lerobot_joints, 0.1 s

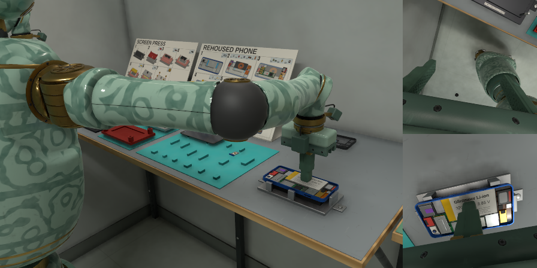R joints 104 85 -102 88 120 -98 42, 429 -566 42, 0 0 -100, -17 -99 0, 0. L joints 103 83 -65 127 164 -144 104, 354 374 212, 0 0 -100, 0 -100 0, 110. Torso joints 261. Base. Camera -289 -800 463, 74 55 -38, 57 -82 -7
{"right_j1.pos": 104.3, "right_j2.pos": 85.2, "right_j3.pos": -101.9, "right_j4.pos": 88.0, "right_j5.pos": 120.2, "right_j6.pos": -97.8, "right_j7.pos": 42.2, "right_grip.pos": 0, "left_j1.pos": 102.9, "left_j2.pos": 83.2, "left_j3.pos": -65.4, "left_j4.pos": 126.8, "left_j5.pos": 163.8, "left_j6.pos": -143.9, "left_j7.pos": 103.7, "left_grip.pos": 100, "t1.pos": 260.6, "forward.pos": 0.0, "left.pos": 0.0, "turn_left.pos": 0.0}

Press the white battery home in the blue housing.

{"right_j1.pos": 103.6, "right_j2.pos": 85.0, "right_j3.pos": -102.2, "right_j4.pos": 87.6, "right_j5.pos": 119.6, "right_j6.pos": -96.5, "right_j7.pos": 41.5, "right_grip.pos": 0, "left_j1.pos": 103.0, "left_j2.pos": 83.0, "left_j3.pos": -65.5, "left_j4.pos": 126.7, "left_j5.pos": 164.0, "left_j6.pos": -144.1, "left_j7.pos": 104.1, "left_grip.pos": 100, "t1.pos": 260.5, "forward.pos": 0.0, "left.pos": 0.0, "turn_left.pos": 0.0}
